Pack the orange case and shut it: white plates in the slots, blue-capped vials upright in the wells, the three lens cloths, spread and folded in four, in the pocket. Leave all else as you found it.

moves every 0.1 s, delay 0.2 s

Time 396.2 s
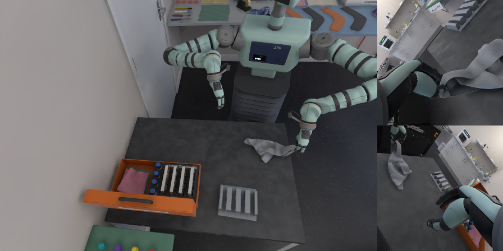C554 R520703424500600498516498401036t513515604i518564605m504564605e462682491 L608738378500600500520500598000t513464603i518453605m503454605e681663411

R528515484492503499500t501511498i500493499m500496499
R529515484492503499500t500501500i500499500m500499500
R528515485492504499500t500507499i500495500m500497500
R528515484492503499500t499494501i500503501m500500501e525530480
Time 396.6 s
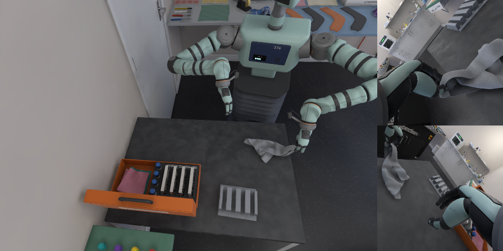C554 R531709416501599488511488401024t513523604i518559605m504561605e468692481 L608738378500600500520500598000t513464603i518453605m503454605e681663411

R529515484492503499500
R529515484492504499500t500494501i500503500
R528516484491504500500
R527517485491503500500
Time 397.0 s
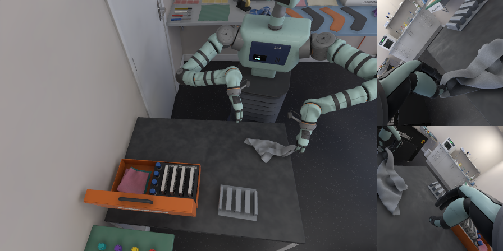C554 R543716408501597477506477403028t512520604i518560606m504560605e480704472 L608738378500600500520500598000t513464603i518453605m503454605e681663411

R527518486491503499500
R526519486490503499500
R526520486489503500500e524516494
R526520486489504501500e525514493
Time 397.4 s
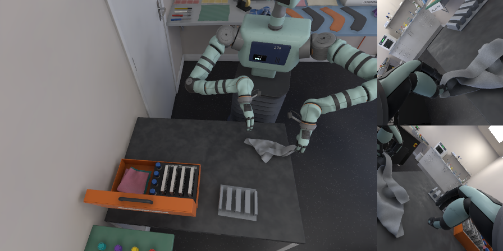C554 R554723401500594467501467406030t513518605i518561605m504561605e489711468 L608738378500600500520500598000t513464603i518453605m503454605e681663411

R526520486489504500500e526513494
R525520486489503500500e525512495
R522521488490503500500e523510496
R518522490492503500500e520508497
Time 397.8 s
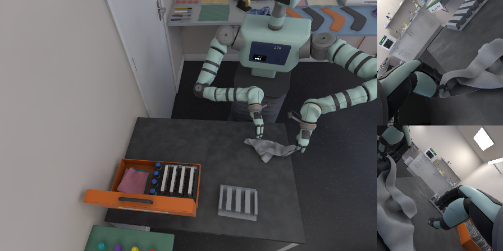C554 R567733393497587451496451413030t513518605i518561605m504561605e503719465 L608738378500600500520500598000t513464603i518453605m503454605e681663411

R511523493495501500500
R505524496
R501520498
R500514500
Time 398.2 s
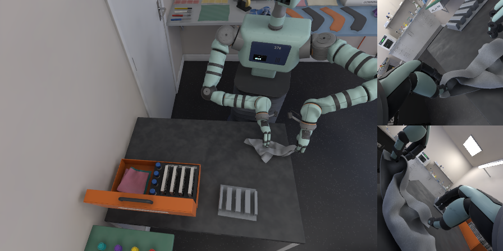C554 R574744388495582443494443418030t513518605i518561605m504561605e510723465 L608738378500600500520500598000t513464603i518453605m503454605e681663411

R500506501
R499501501
hold
hold
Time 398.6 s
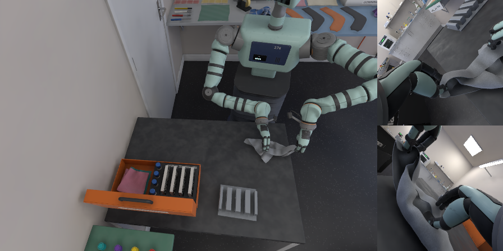C554 R574749387495582443494443418030t513518605i518561605m504561605e510723465 L608738378500600500520500598000t513464603i518453605m503454605e681663411

hold
hold
R499498501
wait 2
R499498498
R498497494
R499497492e501493493
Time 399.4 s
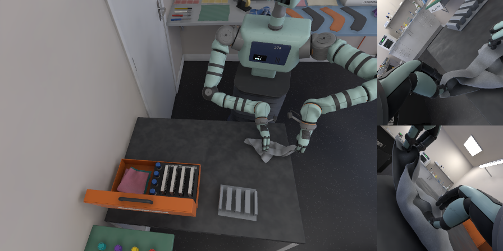C554 R574749387495582443494443418030t513518605i518561605m504561605e510723465 L608738378500600500520500598000t513464603i518453605m503454605e681663411

R499497493e501494493
Re501497496
R499498500
hold
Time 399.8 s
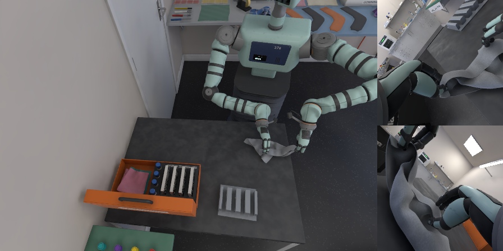C554 R574749384495582443494443418030t513518605i518561605m504561605e510721463 L608738378500600500520500598000t513464603i518453605m503454605e681663411

hold
Rt500504500i500498500m500497500
Rt500506500i500495500m500495500
Rm500495500
Rt500505500i500495500m500494500
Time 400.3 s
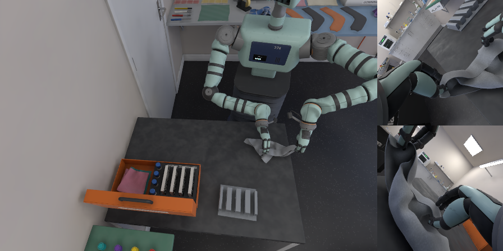C554 R573748383495582443494443418027t513520605i518560605m504559605e510721463 L608738378500600500520500598000t513464603i518453605m503454605e681663411

Rt500504500i500495500m500494500
Rt500504500i500495500m500494500
Rt500504500i500495500m500494500
Rt500505500i500495500m500494500
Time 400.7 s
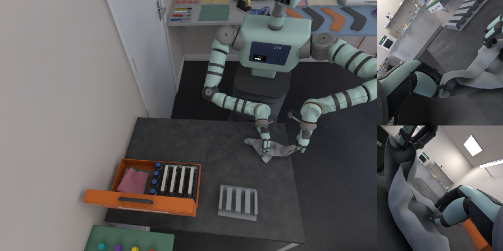C554 R573748383495582443494443418013t513526605i518553605m504551606e510721463 L608738378500600500520500598000t513464603i518453605m503454605e681663411

Rt500505500i500495500m500494500
Rt500505500i500495500m500494500
Rt500505500i500495500m500494500
Rt500505500i500494500m500494500
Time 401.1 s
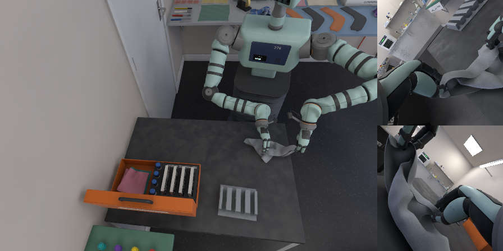C554 R573748383495582443494443418002t513531605i518547606m504544606e510721463 L608738378500600500520500598000t513464603i518453605m503454605e681663411

Rt500506500i500494499m500495499
Rt500508499i500493498
Rt500509498i499495499m500496498
Rt501516494i498490496m500493496
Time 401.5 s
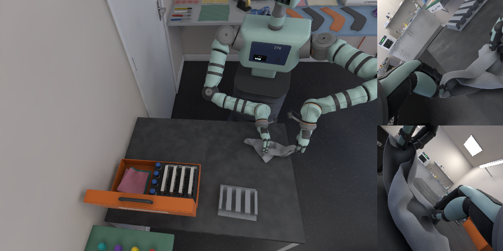C554 R573748383495582443494443418000t513532606i518544606m503541607e510721463 L608738378500600500520500598000t513464603i518453605m503454605e681663411

Rt502523490i498485494m501490495
Rt503526489i498484493
Rm502491495
hold
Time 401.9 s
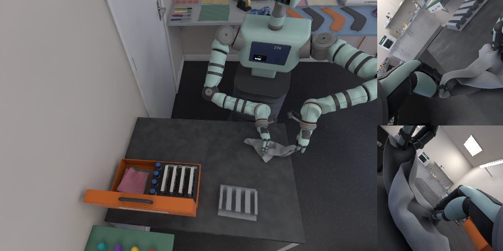C554 R574748383495582443494443418000t511532606i516542605m502539606e510721463 L608738378500600500520500598000t513464603i518453605m503454605e681663411

hold
Rt502527489
hold
hold
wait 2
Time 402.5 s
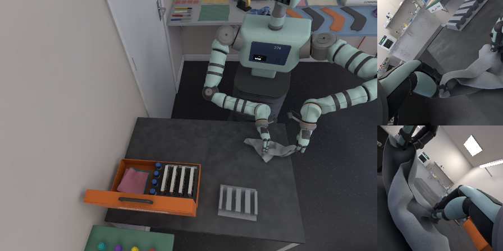C554 R573748383495582443494443418000t513533606i519542605m505540607e510721463 L608738378500600500520500598000t513464603i518453605m503454605e681663411

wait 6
R499492500503500500500 L500493501
R498485499506500499500 L500487500
R497478499509500499500 L499481499
R497473498510500499500e498486489 L499477499
R496470497510499499500 L499475499
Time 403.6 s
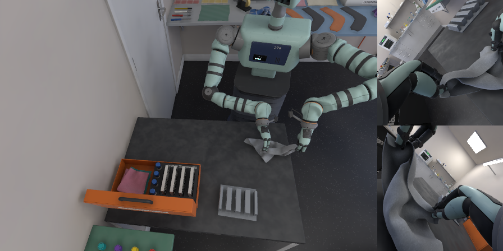C554 R573743383496587450494450414000t513533606i519542605m505540607e510719461 L608733377500600500520500598000t513464603i518453605m503454605e682661411

R496470496510499500500 L499474498
R495470495510499500500 L499476497
R496470495510499500500 L499477496
R496471495509499500500e502481486 L499477496
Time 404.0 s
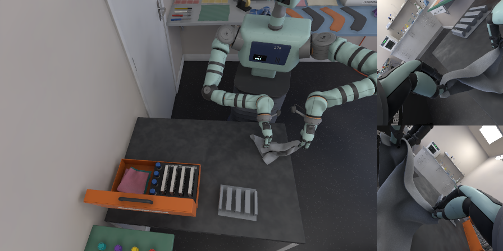C554 R571731381498593464495464407000t513533606i519542605m505540607e510713456 L608723376500600500520500598000t513464603i518453605m503454605e683655413

R495471495507499499500 L499477496
R495470495507499499500 L498476496
R495470495507499500500 L498476497
R495471495506499500500 L499477497e497488502
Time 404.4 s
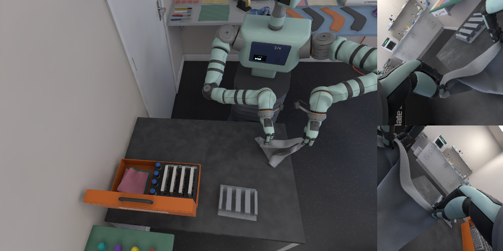C554 R570719379499597476496476403000t513533606i519542605m505540607e511705451 L608713373500600500520500598000t513464603i518453605m503454605e683651414

R496471495506500500500 L499476496
R495471495507500500500 L499476496
R495471495507499500500 L499477496
R495470494506499500500 L499476496
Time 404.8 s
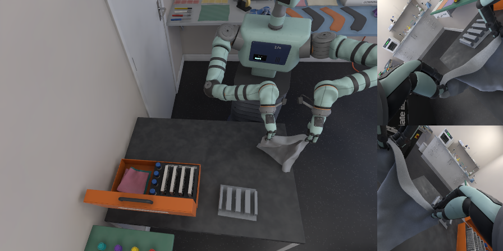C554 R568707376499599486497486401000t513533606i519542605m505540607e513696446 L608704371500600500520500598000t513464603i518453605m503454605e683646416

R495471495506499500500 L499476496
R496474496505499500500 L499479497
R497477497505499500500 L498481497
R497482498504500500500 L498486498
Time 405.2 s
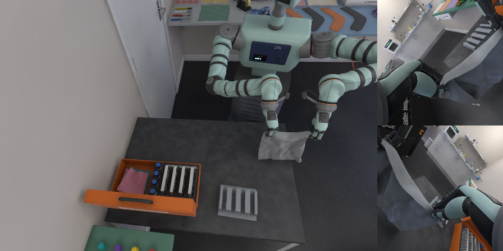C554 R566695374500600496499496400000t513534606i519542605m505540607e516686442 L608694369500600500520500598000t513464603i518453605m503454605e683642417

R497488499502500500500 L499490500
R498493500 L500494501
hold
L499498501
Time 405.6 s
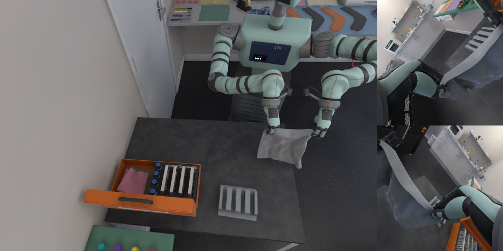C554 R565690373500600500499500400000t513534606i519542605m505540607e517681441 L607690368500600500520500598000t513464603i518453605m503454605e683641417

hold
hold
hold
hold
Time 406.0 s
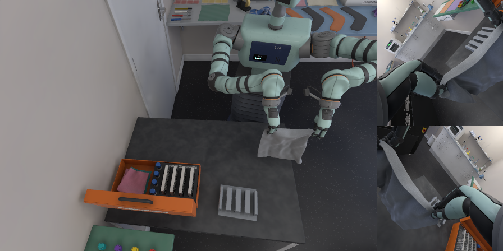C554 R565690373500600500499500400000t513534606i519542605m505540607e517681441 L607690368500600500520500598000t513464603i518453605m503454605e682641417

L499499503
hold
L499498502
hold
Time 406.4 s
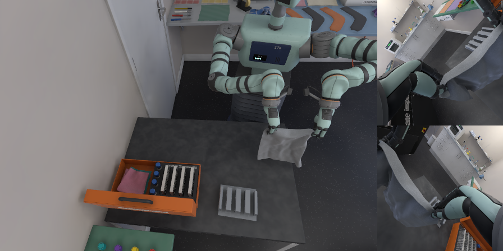C554 R565690373500600500499500400000t513534606i519542605m505540607e517681441 L607690368500600500520500598000t513464603i518453605m503454605e683641417

hold
hold
hold
hold
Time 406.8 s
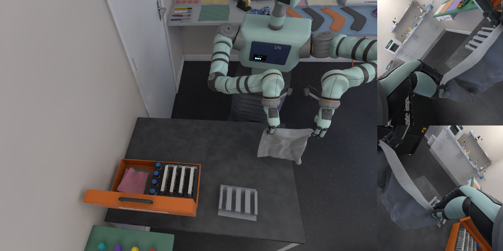C554 R565690373500600500499500400000t513534606i519542605m505540607e517681441 L607690368500600500520500598000t513464603i518453605m503454605e682641417

hold
hold
hold
hold
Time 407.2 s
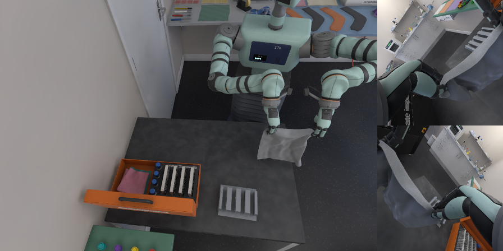C554 R565690373500600500499500400000t513534606i519542605m505540607e517681441 L607690368500600500520500598000t513464603i518453605m503454605e682641417

hold
hold
hold
hold
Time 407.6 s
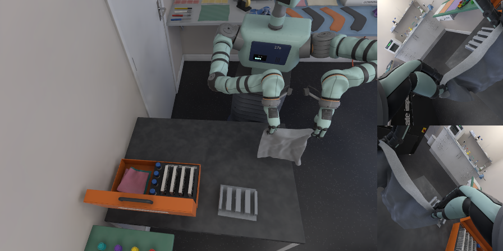C554 R565690373500600500499500400000t513534606i519542605m505540607e517681441 L607690368500600500520500598000t513464603i518453605m503454605e682641417

hold
hold
hold
hold
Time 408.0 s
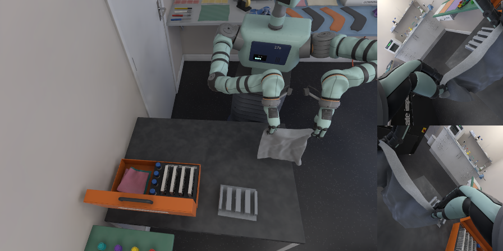C554 R565690373500600500499500400000t513534606i519542605m505540607e517681441 L607690368500600500520500598000t513464603i518453605m503454605e682641417

hold
hold
hold
hold
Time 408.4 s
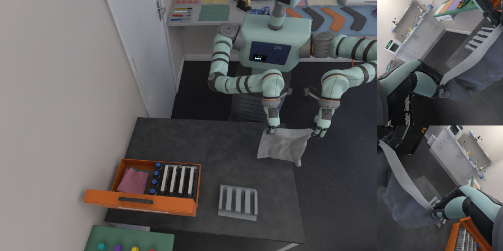C554 R565690373500600500499500400000t513534606i519542605m505540607e517681441 L607690368500600500520500598000t513464603i518453605m503454605e682641417

hold
hold
hold
hold
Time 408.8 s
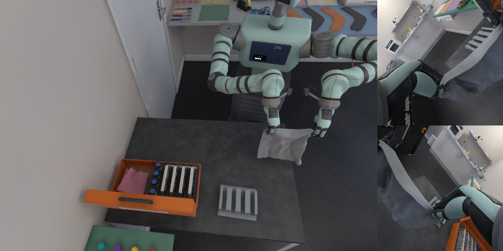C554 R565690373500600500499500400000t513534606i519542605m505540607e517681441 L607690368500600500520500598000t513464603i518453605m503454605e682641417

hold
hold
hold
hold
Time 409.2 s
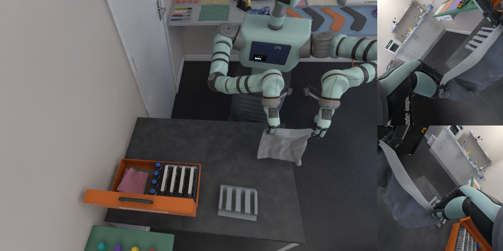C554 R565690373500600500499500400000t513534606i519542605m505540607e517681441 L607690368500600500520500598000t513464603i518453605m503454605e682641417

hold
hold
R498498502 L499498501
R496498501500501500500 L499498500500499500500
R493498500 L499498499
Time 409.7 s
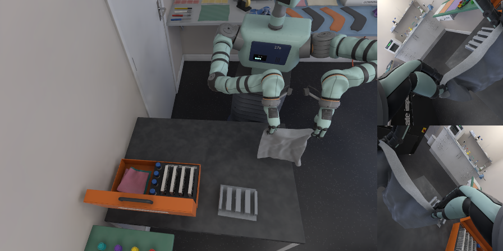C554 R565690373500600500499500400000t513534606i519542605m505540607e517681441 L607690368500600500520500598000t513464603i518453605m503454605e682641417

R491498499500501500500 L499498498500499500500
R491499499500501500500 L499499498
R491499500500501500500 L499499499499499500500
R492498500500502500500 L499498499499498500500
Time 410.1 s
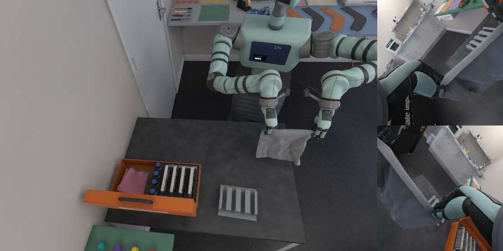C554 R562690372500600500498500400000t513534606i519542605m505540607e515681441 L607690367500600500519500598000t513464603i518453605m503454605e682641416

R493498500 L500498499
R495498500 L500498500
R496498501 L500498500
hold
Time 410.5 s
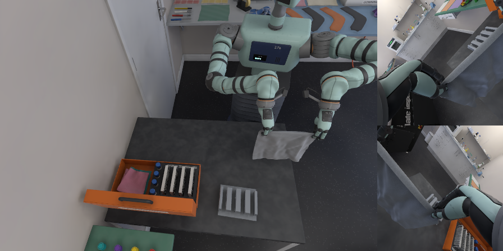C554 R559690371500600500496500400000t513534606i519542605m505540607e514681441 L607690366500600500517500599000t513464603i518453605m503455604e681641416

Li498513494
hold
hold
hold
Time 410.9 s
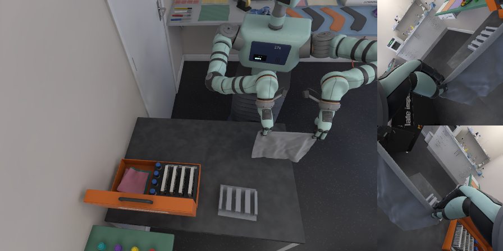C554 R559690371500600500496500400000t513534606i519542605m505540607e514681442 L607690365500600500517500599000t513464603i517453605m503455604e681641416

hold
hold
hold
hold
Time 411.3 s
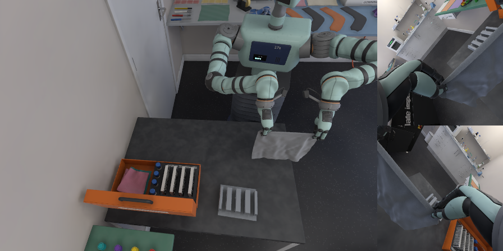C554 R559690371500600500496500400000t513534606i519542605m505540607e514681442 L607690365500600500517500599000t512464603i517453605m503455604e681641416

hold
hold
hold
hold
